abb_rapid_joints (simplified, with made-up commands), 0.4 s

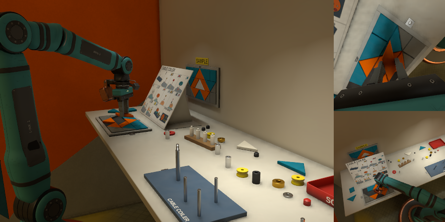R joints -17 -9 118 0 71 -98, 527 143 72, 0 -1 -100, -90 -43 1, 30. Camera -245 -1051 389, 64 74 -22, 75 -66 -3
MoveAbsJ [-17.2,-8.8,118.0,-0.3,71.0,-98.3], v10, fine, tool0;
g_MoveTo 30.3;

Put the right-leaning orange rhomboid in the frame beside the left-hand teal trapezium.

MoveAbsJ [-26.7,-1.3,111.5,-0.2,69.5,-88.9], v300, fine, tool0;
g_MoveTo 25.0;
